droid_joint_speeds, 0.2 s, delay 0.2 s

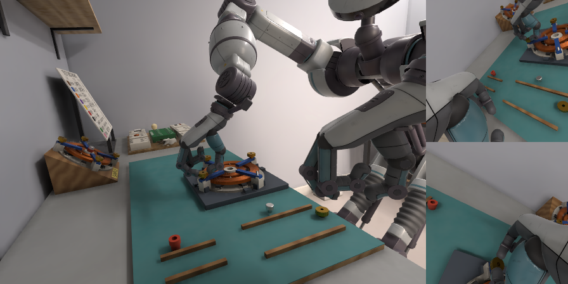R joints 157 10 -137 104 76 -52 109, 771 38 70, -1 1 -100, 98 -20 -1, 9, tips 25 37 132, 27 77 135, 9 56 79. L joints 150 84 -115 118 91 -54 4, 641 389 126, 0 0 -100, -86 51 0, 17, tips 24 -32 133, 26 -84 135, 9 -54 93. Torso joints 364. Base. Camera 923 626 313, -30 -92 -25, -94 33 -9

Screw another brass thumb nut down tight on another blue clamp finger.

[-0.65, -0.01, 0.74, -0.64, 0.36, -1.58, 1.13, 1.00, 0.000, 0.000, 0.000, 0.000, 0.000, 0.000, 0.000, 0.000, 0.000, 0.00, 0.03, 0.00, 0.00, 0.01, 0.00, -0.03, 0.86, 0.000, 0.000, 0.000, 0.000, 0.000, 0.000, 0.000, 0.000, 0.000, -0.001, 0.000, 0.000, 0.00]
